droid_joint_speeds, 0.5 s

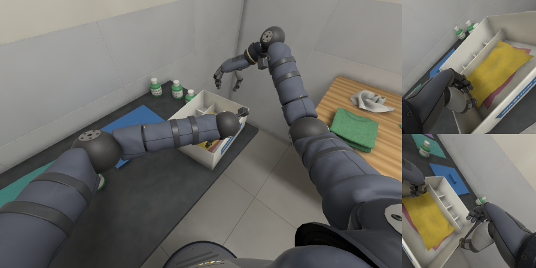R joints 58 29 -16 67 67 -93 -52, 658 -274 213, 10 4 -99, 46 88 8, 49, tips 15 14 124, 21 79 126, 4 79 125, -13 80 122, -28 81 109. L joints 73 -11 -93 78 40 -102 112, 499 -134 89, 0 0 -100, -91 -42 0, 21, tips 15 -29 125, 21 -64 125, 4 -65 125, -13 -65 122, -25 -67 109. Torso joints 699. Base. Head -15 50. Camera 125 -21 606, 62 -17 -77, -26 -97 0

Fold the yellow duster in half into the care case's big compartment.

[0.00, 0.00, 0.00, 0.01, 0.00, 0.00, 0.01, 0.48, 0.000, 0.000, 0.000, 0.000, 0.000, 0.000, 0.000, 0.000, 0.000, 0.000, 0.000, 0.000, 0.000, 0.000, 0.000, -0.01, 0.12, 0.00, 0.19, -0.01, -0.05, 0.05, 0.79, 0.000, 0.000, 0.000, 0.000, 0.000, 0.000, 0.000, 0.000, 0.000, 0.000, 0.000, 0.000, -0.004, -0.003, -0.001, 0.000, 0.000, 0.000, -0.002, 0.00, 0.00]
